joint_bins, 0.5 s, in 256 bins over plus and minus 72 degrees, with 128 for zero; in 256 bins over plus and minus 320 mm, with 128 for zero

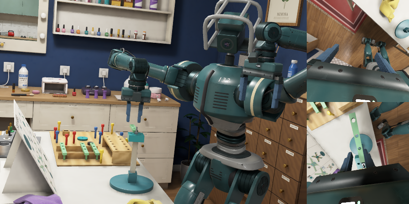R joints 106 44 -95 118 -77 90 15, 385 -146 248, 1 0 -100, -85 52 -1, 32. L joints 13 128 13 114 -45 96 -153, 297 349 418, 0 0 -100, 0 -100 0, 110. Torso joints 411. Base. Camera 1362 1087 603, -65 -74 -17, -76 64 10

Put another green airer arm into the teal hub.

122 160 124 128 118 129 90 74 128 128 128 128 128 128 128 255 128 128 128 128
